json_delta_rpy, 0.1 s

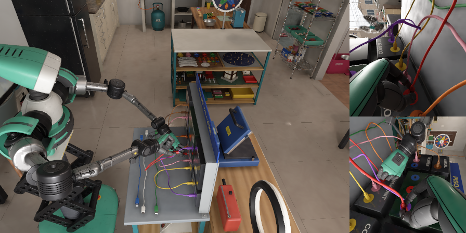R 620 -118 1010, 76 0 -65, 0 100 0, 3, tips 15 33 125, 16 57 126, 6 45 64, -10 42 57, -21 41 52. L 682 16 847, 75 0 -66, 0 100 0, 2, tips 15 -34 124, 16 -58 126, 7 -44 64, -10 -43 57, -21 -41 52. Base. Camera 566 -889 1840, 5 78 -62, 100 -6 2

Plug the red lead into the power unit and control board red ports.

{"right": {"grip": 0.00}, "left": {"position": {"x": 0.9, "y": 0.0, "z": -0.2}, "grip": 0.00, "thumb": {"thumb_x": -1.1, "thumb_y": -0.3, "thumb_z": 0.2}, "index": {"index_x": 0.9, "index_y": 2.2, "index_z": -1.2}}}
